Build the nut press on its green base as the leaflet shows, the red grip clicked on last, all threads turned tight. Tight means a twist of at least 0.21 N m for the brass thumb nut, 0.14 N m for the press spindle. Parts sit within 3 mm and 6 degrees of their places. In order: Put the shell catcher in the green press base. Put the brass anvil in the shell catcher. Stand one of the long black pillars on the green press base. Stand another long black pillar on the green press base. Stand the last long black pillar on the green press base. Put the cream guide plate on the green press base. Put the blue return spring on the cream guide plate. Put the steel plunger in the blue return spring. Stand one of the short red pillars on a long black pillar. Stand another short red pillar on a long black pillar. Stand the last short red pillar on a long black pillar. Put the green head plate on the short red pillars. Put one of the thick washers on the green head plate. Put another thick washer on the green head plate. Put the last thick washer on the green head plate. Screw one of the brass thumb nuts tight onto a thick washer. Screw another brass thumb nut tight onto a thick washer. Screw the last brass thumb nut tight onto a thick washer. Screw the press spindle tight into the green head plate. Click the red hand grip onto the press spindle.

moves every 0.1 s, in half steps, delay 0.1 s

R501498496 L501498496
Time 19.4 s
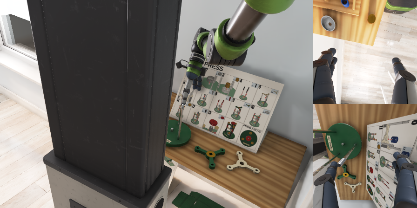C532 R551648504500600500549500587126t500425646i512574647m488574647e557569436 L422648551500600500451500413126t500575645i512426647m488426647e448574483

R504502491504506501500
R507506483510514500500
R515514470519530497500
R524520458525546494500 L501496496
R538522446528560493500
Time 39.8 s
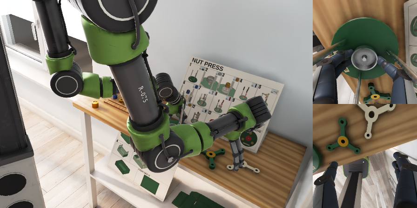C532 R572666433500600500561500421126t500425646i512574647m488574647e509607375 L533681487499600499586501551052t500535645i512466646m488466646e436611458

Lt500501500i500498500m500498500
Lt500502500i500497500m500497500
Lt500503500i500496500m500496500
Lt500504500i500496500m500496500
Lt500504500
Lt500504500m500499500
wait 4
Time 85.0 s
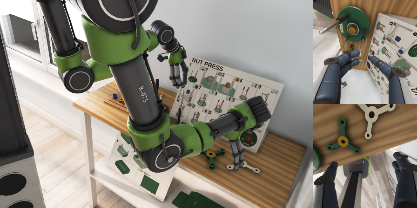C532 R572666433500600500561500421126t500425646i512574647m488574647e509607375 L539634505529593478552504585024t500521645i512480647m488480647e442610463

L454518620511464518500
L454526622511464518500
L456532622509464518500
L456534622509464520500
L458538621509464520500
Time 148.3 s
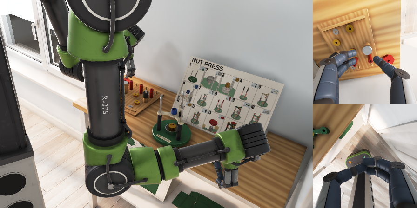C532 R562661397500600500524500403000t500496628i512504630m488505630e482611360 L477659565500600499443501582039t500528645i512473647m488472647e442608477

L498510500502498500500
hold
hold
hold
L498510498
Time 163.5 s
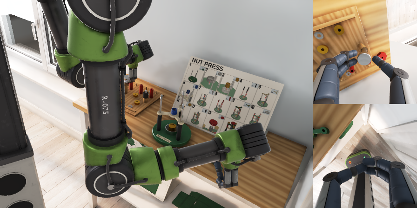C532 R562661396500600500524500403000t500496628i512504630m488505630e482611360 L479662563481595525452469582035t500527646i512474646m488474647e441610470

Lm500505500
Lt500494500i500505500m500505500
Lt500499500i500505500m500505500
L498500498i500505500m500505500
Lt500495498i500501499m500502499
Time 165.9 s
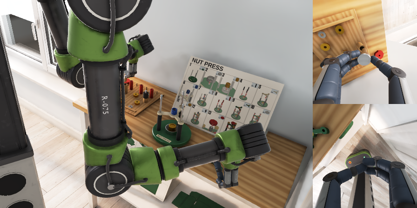C532 R562661396500600500524500403000t500496628i512504630m488505630e482611360 L479656563481595525452469582022t500520645i512481646m488481647e441610470

L536474444495516495500
L550464426493522495500
L560458411491526494500
L566454402491528494500t500480492m500518493
L569452399489530494500
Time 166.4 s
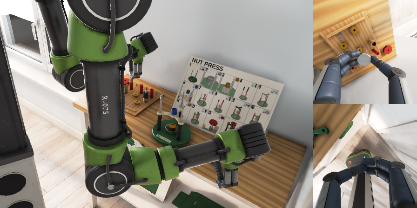C532 R562661396500600500524500403000t500496628i512504630m488505630e482611360 L490649548487596523464474590022t500520645i512481646m488481647e438611463

L569452397489530494500
L569452397487530496500
L571454397487532496500
L571454397487532496500
L571454397487532496500
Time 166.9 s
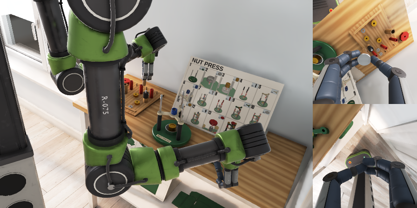C532 R562661396500600500524500403000t500496628i512504630m488505630e482611360 L503641529494598518482482597022t500520645i512481646m488481647e437611461

L572452395487530496500
L571454397486530498500
L571454397486530498500
L573458397486532500500
L572462395486532500500
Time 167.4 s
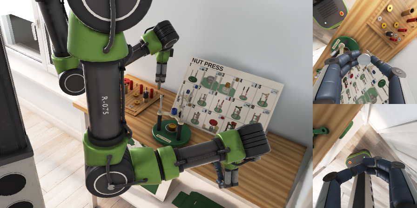C532 R562661396500600500524500403000t500496628i512504630m488505630e482611360 L520631505499600509506491599022t500520645i512481646m488481647e443610460

L571470397486530500500
L563488410488526500500
L549508428490522500500
L531522453
L514528476
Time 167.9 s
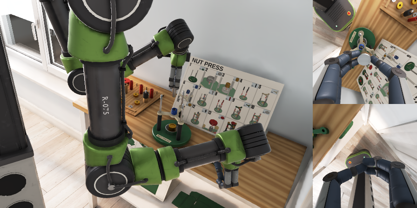C532 R562661396500600500524500403000t500496628i512504630m488505630e482611360 L532629489500600502523499597022t500520645i512481646m488481647e450609459

L503520492
L498512498
hold
hold
hold
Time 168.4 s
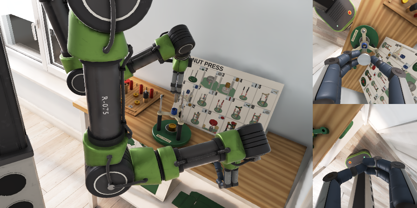C532 R562661396500600500524500403000t500496628i512504630m488505630e482611360 L533632487500600501524499597022t500520645i512481646m488481647e450609458

hold
L498512500
L496528501t500481493i500517493m500519492
L496542501
L496544501
L498538500
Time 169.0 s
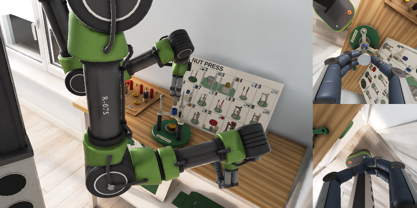C532 R562661396500600500524500403000t500496628i512504630m488505630e482611360 L533637487500600501524499597022t500520645i512481646m488481646e448609458

L498534500
L498534500
L498540500
L498546500
L496550499
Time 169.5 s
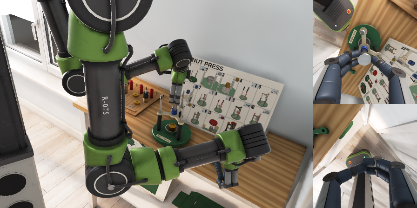C532 R562661396500600500524500403000t500496628i512504630m488505630e482611360 L533645487500600501524499597022t500521645i512481646m488481646e446610458

L498546500
L496538499
L498524500
hold
hold
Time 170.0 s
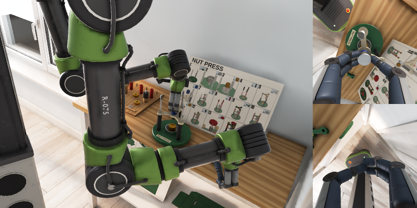C532 R562661396500600500524500403000t500496628i512504630m488505630e482611360 L533654487500600501524499597022t500521645i512481646m488481646e444610458

hold
Lt500482494i500515495m500516494
Lt500492498i500507498m500508498
Lt500501500i500499500m500499500
Lt500502500i500498500m500498500
Lt500503500i500497500m500497500
Lt500503500i500497500m500497500
Lt500503500i500496500m500496500
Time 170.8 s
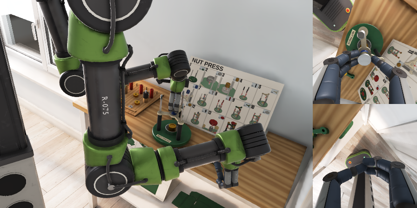C532 R562661396500600500524500403000t500496628i512504630m488505630e482611360 L533654487500600501524499597029t500524646i512478646m488478647e444610458

hold
Lt500502500
Li500498500
Lm500499500
hold
L498498500
L498484500
L498466500
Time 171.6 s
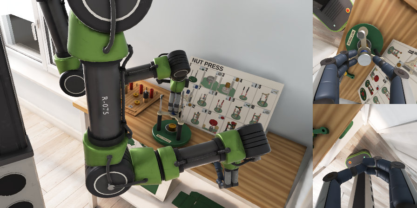C532 R562661396500600500524500403000t500496628i512504630m488505630e482611360 L533654487500600501524499597036t500527646i512474646m488474647e444610458

L498438500
L498416500
L495410505
L489418514498496500500
L477442539498490500500
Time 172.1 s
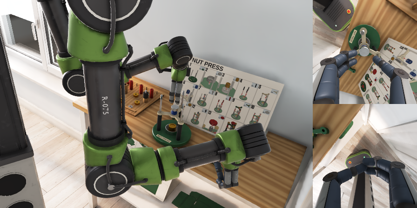C532 R562661396500600500524500403000t500496628i512504630m488505630e482611360 L533640487500600501524499597036t500527646i512474646m488474647e446610458

L461466568500482500500
L449490592500474500500
L440508607500470500500
L435520614500468500500
L435526616500468500500
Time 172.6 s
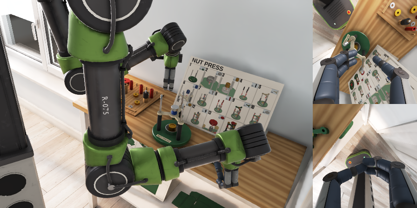C532 R562661396500600501524500403000t500496628i512504630m488505630e482611360 L525636503501600500509500600036t500527646i512474646m488474647e446610461

L435528614502468500500
L435530614502468500500
L435532612502468500500
L435534612502468500500
L435534612502468500500
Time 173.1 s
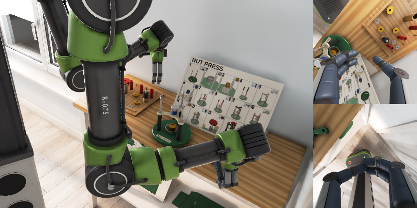C532 R562661396500600501524500403000t500496628i512504630m488505630e482611360 L512642527501600500487501599036t500527646i512474646m488474647e443610465

L435536612502468500500
L435538612500468500500
L435538612502468500500
L436540610502470500500
L436542610502470500500
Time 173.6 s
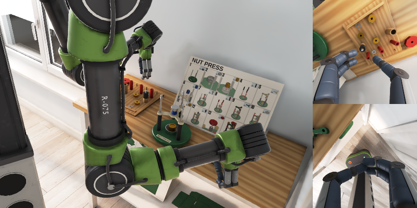C532 R562661396500600500524500403000t500496628i512504630m488505630e482611360 L497651553501600500462501593036t500527646i512474646m488474647e445608474

L438546607502470500500
L439550605502470500500
L445556592502474500500
L454562575500478500500
L469558549500486500500
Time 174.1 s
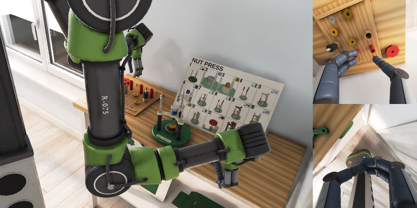C532 R562661396500600500524500403000t500496628i512504630m488505630e482611360 L486661572500600500446501584036t500527646i512474646m488474647e448605484

L483548525502492500500
L494530509
L498516500
hold
hold
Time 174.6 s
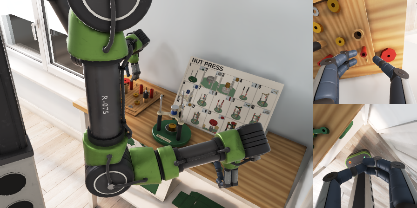C532 R562661396500600500524500403000t500496628i512504630m488505630e482611360 L484669577500600500442500581036t500527646i512474646m488474647e449603489

hold
L498508498t500496500i500503500m500504500
L500518498t500495500i500504500m500505500
L501526496t500495500i500504500m500505500
L500528498t500499500i500501500m500501500
L500530498t500495498i500504499m500504499
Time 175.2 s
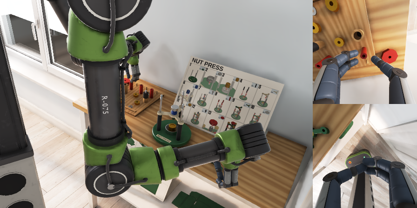C532 R562661396500600500524500403000t500496628i512504630m488505630e482611360 L484671577500600500442500581028t500523646i512477646m488478647e449603489

L498530498t500499500i500502500m500501500
L498528498500500500500t500496499i500502500m500503499
L498524498t500492498i500505499m500506498
Lt500501500i500501500m500500501
L498506498t500503501i500500501m500498501
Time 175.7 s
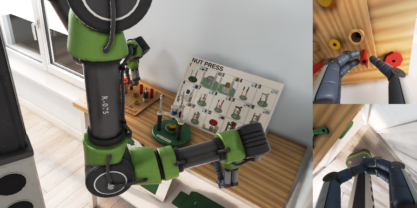C532 R562661396500600500524500403000t500496628i512504630m488505630e482611360 L484678577500600500442500581020t500518644i512480646m488482646e450602490

hold
L498500498
hold
hold
Lt500496500i500506500m500505500
hold
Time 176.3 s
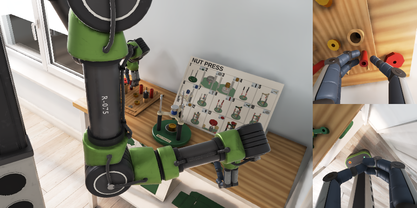C532 R562661396500600500524500403000t500496628i512504630m488505630e482611360 L484679577500600500442500581023t500521645i512480647m488480647e450602491

Lt500495500i500506500m500505500
Lt500496500i500506500m500505500
Lt500496500i500506500m500505500
Lt500496500i500506500m500505500
Lt500501500i500502499m500505500
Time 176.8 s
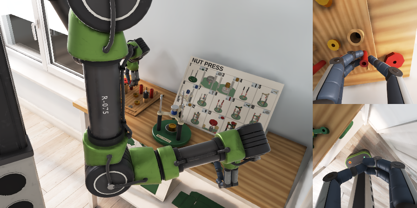C532 R562661396500600500524500403000t500496628i512504630m488505630e482611360 L484679577500600500442500581010t500515645i512489647m488487647e450602491

Lt500498499i500503498m500502499
Lt500491496i500508496m500506497
Lt500484493i500512495m500510495
L498492498
L498474498m500510496
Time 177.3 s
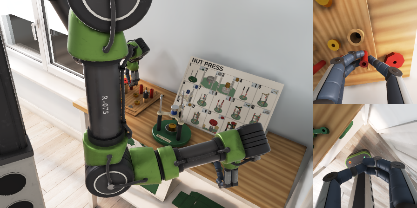C532 R562661396500600500524500403000t500496628i512504630m488505630e482611360 L484679577500600500442500581006t500513644i512490646m488489646e450602491

L501452496
L505428485500504500500t500488495
L512412468500508500500
L523404441500514500500
L533406417500520500500t500485494i500513495m500512495
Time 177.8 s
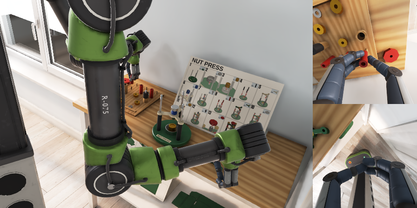C532 R562661397500600500524500403000t500496628i512504630m488505630e482611360 L485667574500600500444500583006t500513644i512490646m488489646e448604487

L541412398500526500500
L542418388500528500500
L543424384498530500500i500514494
L545428382498530500500
L546432380498530500500
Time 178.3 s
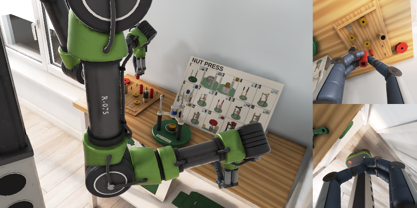C532 R562661396500600500524500403000t500496628i512504630m488505630e482611360 L494650553500600501460499592005t500512644i512490647m488489646e444608474

L546434378498530500500
L546436378498532500500
L546436378498532500500
L546438378498532500500
L544440376498532500500
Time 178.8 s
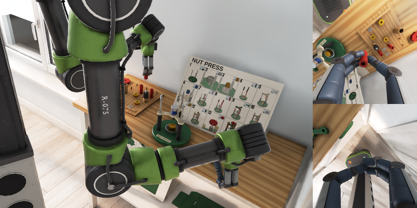C532 R562661396500600500524500403000t500496628i512504630m488505630e482611360 L503636528500600501481500598005t500512644i512490647m488489646e440610465

L546442376500532500500
L547444374500532500500
L547448374498532502500
L544456378498530502500
L540474389498528500500
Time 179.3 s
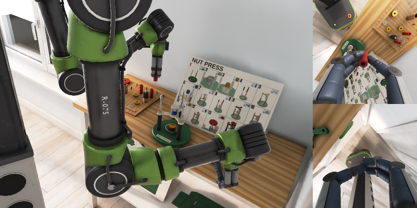C532 R562661396500600500524500403000t500496628i512504630m488505630e482611360 L513625503500600501504499600005t500512644i512490647m488489646e440611460

L532494410498522500500
L520514443498514500500
L509524471
L502520490
hold
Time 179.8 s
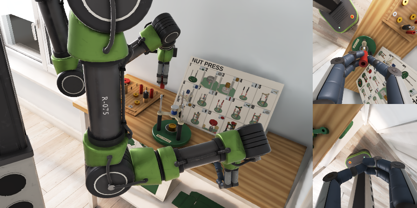C532 R562661396500600500524500403000t500496628i512504630m488505630e482611360 L519625489500600500516500599005t500512644i512490647m488489646e441611458

hold
L498500500
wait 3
L498512500496500499500
L498524502492500501500
L498532502489500502500
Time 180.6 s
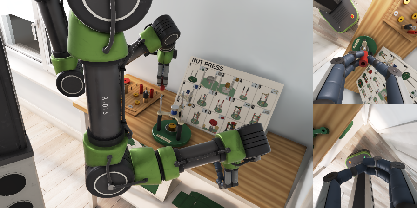C532 R562661396500600500524500403000t500496628i512504630m488505630e482611360 L519626488500600499516501599005t500512644i512490647m488489646e441611458

L498532502
L498526502494502501500t500486494m500513494
L498522500
hold
L498506500
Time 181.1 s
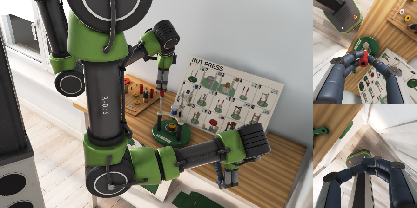C532 R562661396500600500524500403000t500496628i512504630m488505630e482611360 L519632489499600494516506598005t500512645i512490647m488490646e439611458

hold
hold
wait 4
L498518500502500500500
L498538500
L496560497
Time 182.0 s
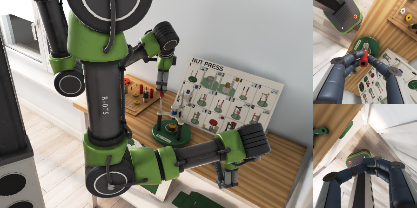C532 R562661396500600500524500403000t500496628i512504630m488505630e482611360 L519634489499600494517506598005t500512645i512490647m488490646e439611458

L496572499
L496576499
L498574500
L498560500
L498542500
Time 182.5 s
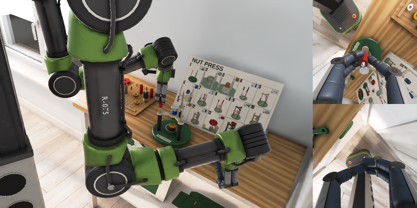C532 R562661396500600500524500403000t500496628i512504630m488505630e482611360 L519648489498600494517506598005t500512645i512490647m488490646e434611457

L498522500
hold
hold
hold
hold
hold
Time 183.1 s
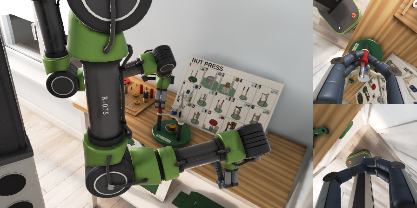C532 R562661396500600500524500403000t500496628i512504630m488505630e482611360 L519653489499600494517506598005t500512644i512490647m488490646e433611457

hold
L496500499
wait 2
Lt500492497i500508497m500508497
Lt500499500i500501500m500501500
Lt500501500i500499500m500499500
Lt500502500i500497500m500498500
Lt500503500i500497500m500497500
Lt500506500i500491500m500493500
Lt500508500i500491500m500492500
Lt500504500i500494499m500494500
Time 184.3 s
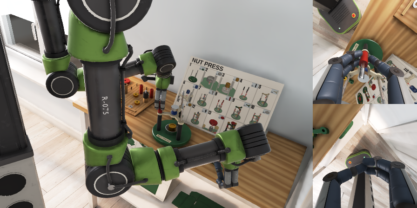C532 R562661396500600500524500403000t500496628i512504630m488505630e482611360 L518654489498600494517506598017t500518645i512484647m488484647e433611457

Lm500497500
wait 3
L498492500
L498474500
L498448500
L498422500
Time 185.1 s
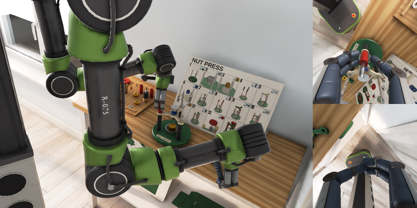C532 R562661396500600500524500403000t500496628i512504630m488505630e482611360 L518652489498600494517506598024t500521645i512480646m488480647e433611457

L497406506500498500500
L495406519500494500500
L488422543500486500500
L478448575498478500500
L471474605498470498500
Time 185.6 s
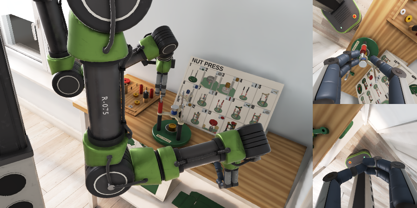C532 R562661396500600500524500403000t500496628i512504630m488505630e482611360 L518634493499600494512506599024t500521645i512480646m488480647e439611459

L466500622500466498500
L463518628502466498500
L461532627504466501500
L463538626504468501500
L464544624504468501500
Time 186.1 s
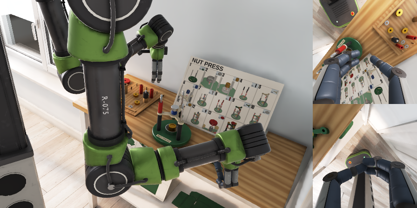C532 R562661396500600500524500403000t500496628i512504630m488505630e482611360 L512635515501600494491506599024t500521645i512480646m488480647e442610463

L464550622504470501500
L464554620506470501500
L465558618506470501500
L465560616506472501500
L466564614506472503500
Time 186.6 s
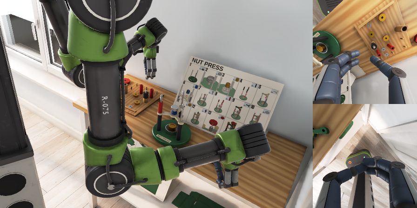C532 R562661396500600500524500403000t500496628i512504630m488505630e482611360 L505645540502600496470504595024t500521645i512480646m488480647e445609470

L468568612506474503500
L470574602506476503500
L475576585504480501500
L481574562504484501500
L488560534
